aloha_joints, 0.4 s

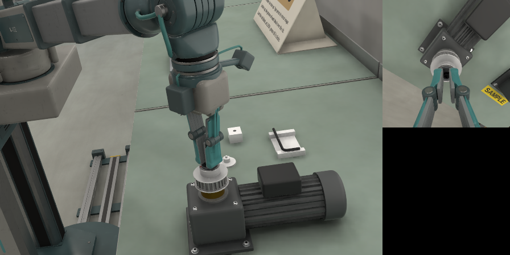R joints 52 100 156 156 0 -100 86, 521 -598 148, 1 0 -100, 68 -74 0, 9. Torso joints 599. Camera 520 -1158 503, -3 88 -48, 99 -4 -13
[0.905, 1.749, 0.156, 0.156, 0.004, -1.745, 1.496, 0.09, 0.599]

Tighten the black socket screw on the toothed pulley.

[0.905, 1.749, 0.156, 0.156, 0.001, -1.745, 1.886, 0.00, 0.599]
